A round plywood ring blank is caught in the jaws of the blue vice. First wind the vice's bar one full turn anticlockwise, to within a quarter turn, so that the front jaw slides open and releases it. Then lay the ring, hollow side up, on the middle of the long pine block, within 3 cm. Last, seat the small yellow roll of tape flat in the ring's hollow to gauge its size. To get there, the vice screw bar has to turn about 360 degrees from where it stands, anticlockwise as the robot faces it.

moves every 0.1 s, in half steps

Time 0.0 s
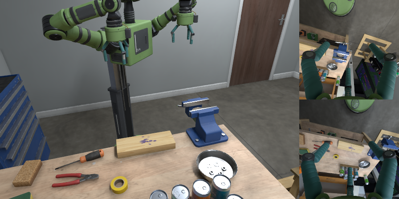C529 R459564463500600500552500585102e393528474 L540562520500600500552500585102e554518587

hold
L501504498498506499500
L503510499495514496500
L505518498492524494500
L508524497489532491500
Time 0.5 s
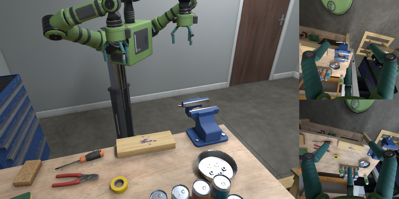C529 R459564463500600500552500585102e393528474 L540564520502600497560501580102e555518588

L509530495487538490500
L509532495486542487500
L507532494486544487500
L507532494486542487497
L507534494486542487500
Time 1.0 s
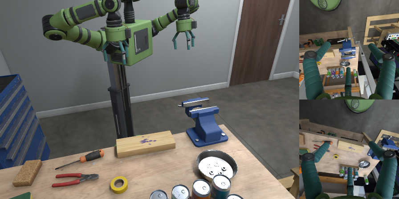C529 R459564463500600500552500585102e393528474 L542571519509598484583501556099e560523592

L506536496486542487500e519520526
L506536496486542487500
L506536496485542484500
L506536496485542484500
L504536495485542484500
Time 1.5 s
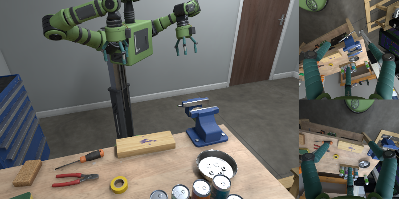C529 R459564463500600500552500585102e393528474 L543579518512595470596496526099e564528598

L504538495485540484497
L504538495483540484500
L504538495484540482500
L502538495484540482500
L502538495484538482500
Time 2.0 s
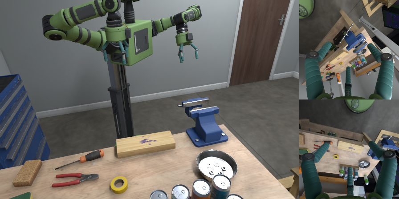C529 R459564463500600500552500585102e393528474 L544587516513588455599484497096e568536604

L502538496482538481500e513534530
L502538496482538481500e512534532
L502538496480538480497e511536534
L500540496481536478500e510536531
L500540496479536477500
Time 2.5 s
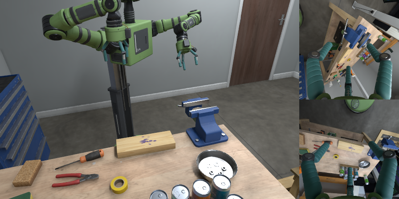C529 R459564463500600500552500585102e393528474 L544596515511579439590467472093e571544611

L500540496479534477500
L500540496479534477500
L500540496478534475500
L500540496478532475500
L498540495478532475500
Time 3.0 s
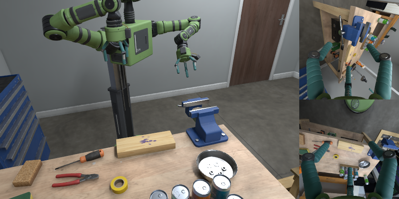C529 R459564463500600500552500585102e393528474 L544605514506566425572445458093e572554618

L498540495477530474497
L498542495477530472500
L498540495476528471500
L499540493476526470500
L499540493476526470500
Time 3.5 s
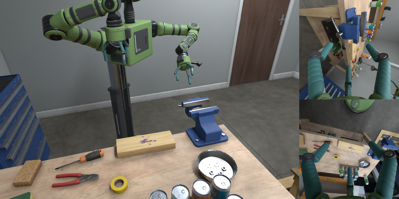C529 R459564463500600500552500585102e393528474 L544614513501551414548424456090e571568623

L497540492475524467500
L499540493475522467500
L497542492475520467497
L497542492476518465500
L495542491477518463500
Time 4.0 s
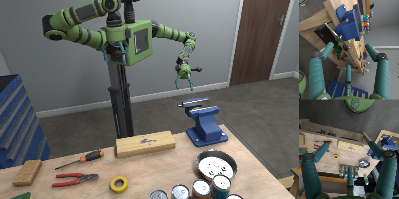C529 R459564463500600500552500585102e393528474 L543624511497535406519408466087e567583628

L496540489476516461500
L496540489476512461500
L496542489476508461500
L497540488479506460500
L498540486480504458497
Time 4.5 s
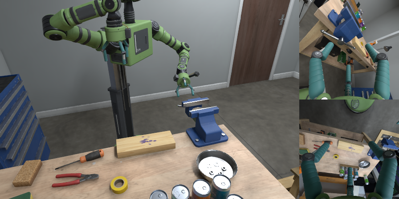C529 R459564463500600500552500585102e393528474 L542632508497519402487402482087e556603631

L497538483482500457500
L497538483482496457500
L496534480485492456500
L498532481487488457497
L498528479490482458500e349580469
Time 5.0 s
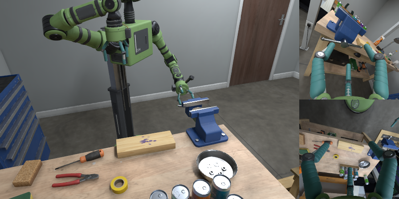C529 R459564463500600500552500585102e393528474 L541640504505506400456411492081e533624630

L501526478492478459500e343566455
L504524471496476461500e356548439
L508518458499476464500e375532423
L511512448501480474500e412518418
L513506442500486485500e455506425
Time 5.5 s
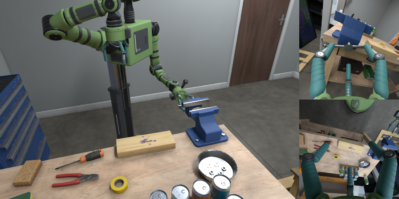C529 R459564463500600500552500585102e393528474 L543644495522500402435425485081e503635616

L510504454e487500446
Le500498471
L503500493
hold
L500500500
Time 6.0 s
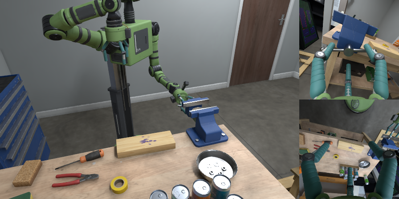C529 R459564463500600500552500585102e393528474 L544644491524500403435426484081e501634609

hold
hold
L503500493500500500485
R500500500 L505498485499500502469
L507498479
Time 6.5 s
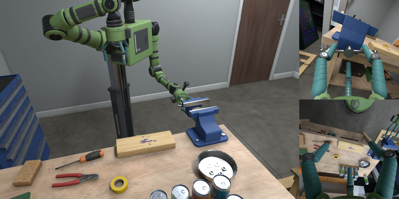C529 R459564463500600500552500585102e393528474 L544644489524500403435426484060e501634608

L505498478500500500467
L505500485
L502500490
hold
hold
hold
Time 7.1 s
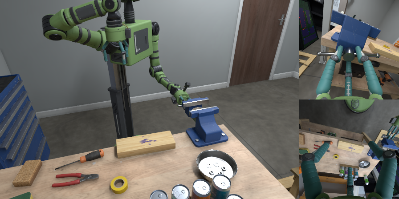C529 R459564463500600500552500585102e393528474 L545644486524500403435426484038e502634604

L500500500500500500462
hold
hold
hold
L500500500500500504500
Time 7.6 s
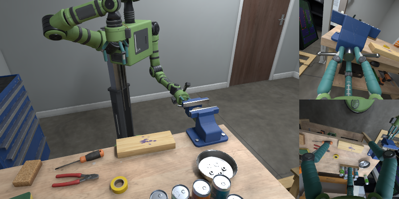C529 R459564463500600500552500585102e393528474 L545644486524500403435426484030e503634605

L500500500495500526500
L500500500487500553500
L500500500479500585500
L499500502473500604500
L499500502469500616500
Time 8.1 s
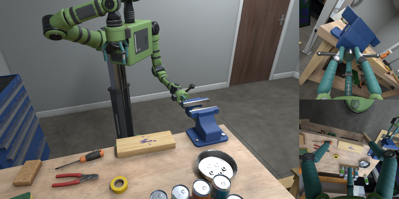C529 R459564463500600500552500585102e393528474 L545644486524501403474404493030e507634607

R501502498501500498497 L499500502470498620500
R510510498503502493500 L499500502470498620500
R520520496507506485495 L497500501469498622500
R531534494511510476500 L497500501470498620500
R539544491514514469494 L497500501470498620500
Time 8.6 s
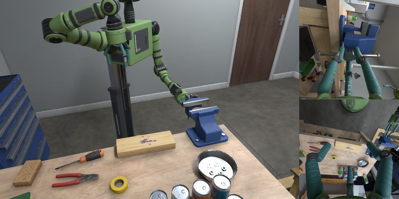C529 R462567462508600503555493583095e392532472 L545644487523500403562423514030e511633608

R550554492518518466500 L497500501470498620500
R561560492519520467490 L497500501471498621500
R573566494521524472500 L497498501471498621500
R584570494523526478487 L497498501471498621500
R593572498524530487500 L497498501471498621500
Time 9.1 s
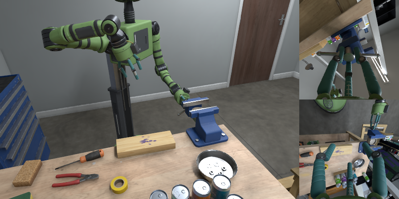C529 R476581461532594515563468571069e391540469 L545645487523500403597509523030e513633609

R600570502523530497487 L497498501472498619500
R599562505519528506500 L497498501474498611500
R592552505514526513500 L497498501476498601500
R591546504510526518490 L497496501477500599500
R599544503505526522500e663630455 L497496501474500607500
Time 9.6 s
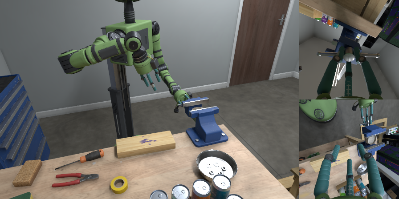C529 R498595461531593521577462551047e413564453 L545645487524500403555583513030e514633609

R610544504500526529490e677596473 L499496502472500615500
R617544505494526532500e673548486 L499496502470500618500
R617542503490526533492e664508497 L499496502470500620500
R615542497484524530500e649478506 L499496502470500620500
R614542490481522527493e642466516 L499496502470502620500
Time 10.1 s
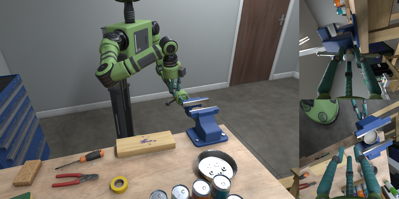C529 R523604461513598514592483534030e451575450 L545645487524501403467594492030e514633610

R610542486478520523500e629462526 L501498503470502620500
R594542486478518519500e613470532 L501498503470500620500
R564544490483512512500 L501498503468500619500
R536540492 L501498503469500618500
R513526495496504500500 L501498503468500619500
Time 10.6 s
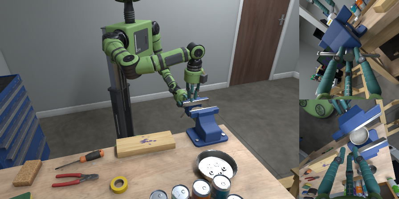C529 R542614459500600501597500524023e473570456 L545644487524501403406525477030e517632610

L501498503468500619500
L501500503468500619500
L501500503471498612500
L501500503474498596500
L501500503481498571500
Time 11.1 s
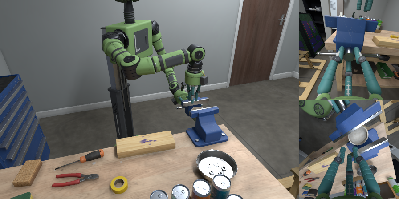C529 R542615459500600500597500523023e473570456 L545644488523501403423439481030e525629611

L499500502489498539500
hold
hold
hold
R503518499 L500500500497498501520
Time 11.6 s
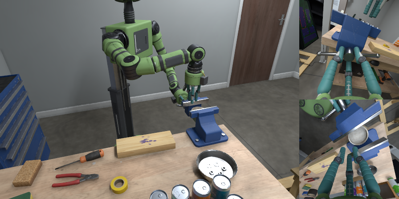C529 R542615459500600500597500523023e473570456 L545644488523501403435426484030e526629611

R503540499 L499500502497498501536
R503558499
R503564499 L498498505498500499528
R500562500 L494500524
R500556500500498500500 L489500543500500500509
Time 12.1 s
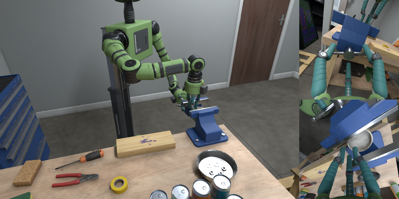C529 R542628458500600500597500523023e473575457 L544644490523500403435425484077e527629613

R499544502 L485500561
R499530502500500500500 L482498569500500500508
R500518500 L484500565
L487498553
L491498533
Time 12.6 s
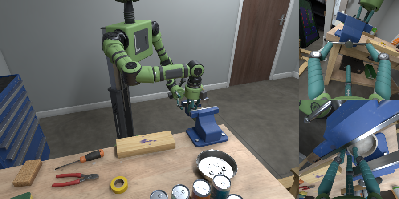C529 R543633459500600500597500524023e473578457 L541644504524501403435425484090e525629626

hold
hold
R500500500500500500477
hold
hold
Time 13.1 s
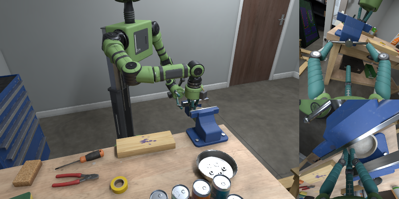C529 R543633459500600500597500524006e473578457 L540644505524500403435425484090e525628628

hold
hold
hold
R484494497
R467488491
R440488486
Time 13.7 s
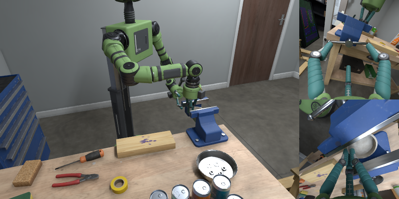C529 R539632458500600500597500524005e470578456 L541644505524500403435425484090e525628628

R423492480
R411496479
R408498476
R406500470502504501500
R404502461501508503500
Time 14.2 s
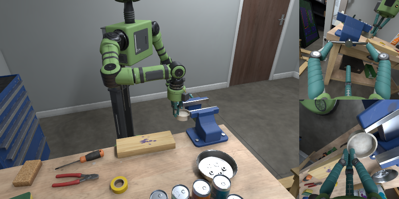C529 R519631452500600500597500522005e451576450 L540644505523500403435425484090e525628628

R401500448500516500500
R398502440500520500500
R396502435500522500500
R396502435502522501500
R396502433499524502500
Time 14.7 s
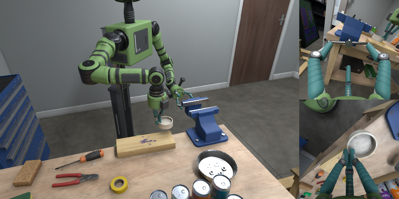C529 R496632439500600500600500507005e429571450 L540644505523500403435425484090e525628628

R396502433499524502500
R396504433499524502500
R401506437500522500500
R423520452500518500500
R449534468
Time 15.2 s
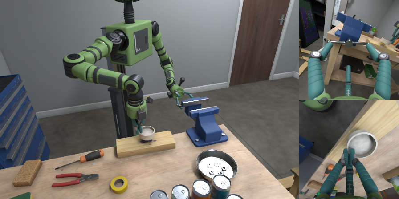C529 R476634426500600501600500491005e413565453 L540644505523500403435425484090e525628628

R475540482499506502500
R491536491
R501522498498500499500
hold
R499502502
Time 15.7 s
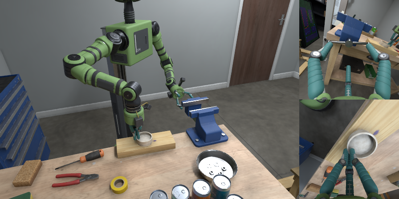C529 R474640424500600500599500489005e413565453 L540644505524500403435425484090e525628628

hold
hold
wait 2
R500500500500500500516
hold
hold
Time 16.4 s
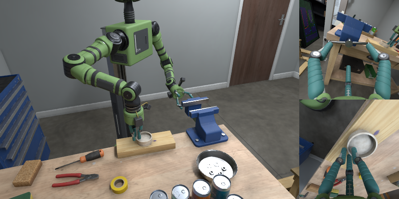C529 R474640424500600500599500489022e412565453 L540644505524500403435425484090e525628628

hold
R500488500
R500468500
R497448483
R488442455496500500500
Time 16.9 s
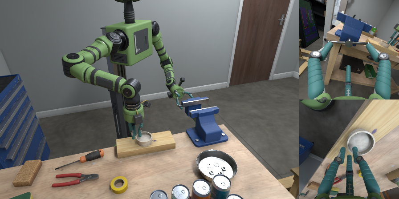C529 R473636423500600500599500490022e412564454 L540644505524500403435425484090e525628628

R479444425492500499492
R471454405490500498500
R468460396489500500492
R466464390489500500500
R466462390487500499500
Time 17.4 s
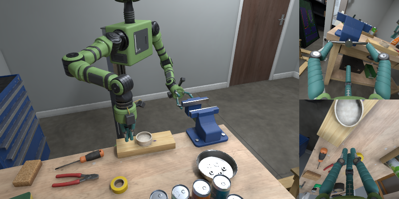C529 R467625403501600493599498490010e414564453 L540644505524500403435425484090e525628628

R468462391487500499500
R467462393487500499490
R470464396487500499500
R473470409489500500500
R480476427491500500500
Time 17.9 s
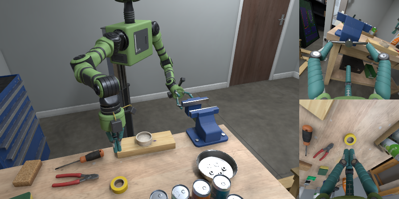C529 R460617380503599485599496490002e424565450 L540644505524500403435425484090e525628628

R487484452493500501500
R494492475
R498496490
hold
hold
